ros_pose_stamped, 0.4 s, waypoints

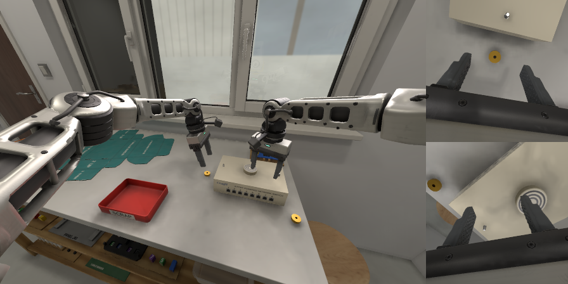R 543 -59 111, 0 0 -100, 43 90 0, 70. L 588 163 94, -1 -26 -97, -100 4 0, 76. Base. Camera 128 22 427, 85 21 -48, 24 -97 0
right_pose: {position: {x: 0.5434, y: -0.0588, z: 0.1111}, orientation: {x: -0.219, y: -0.976, z: -0.001, w: 0.001}}
right_gripper: {position: 0.0695}
left_pose: {position: {x: 0.5884, y: 0.1628, z: 0.0941}, orientation: {x: 0.688, y: -0.714, z: 0.091, w: 0.095}}
left_gripper: {position: 0.0755}
base: {forward: 0.0000, left: 0.0000, turn_left: 0.000}

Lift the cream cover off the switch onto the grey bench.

right_pose: {position: {x: 0.5731, y: -0.0264, z: 0.1104}, orientation: {x: -0.612, y: -0.791, z: -0.001, w: 0.000}}
left_pose: {position: {x: 0.5893, y: 0.1643, z: 0.0949}, orientation: {x: 0.679, y: -0.705, z: 0.143, w: 0.148}}
base: {forward: 0.0002, left: 0.0000, turn_left: 0.000}
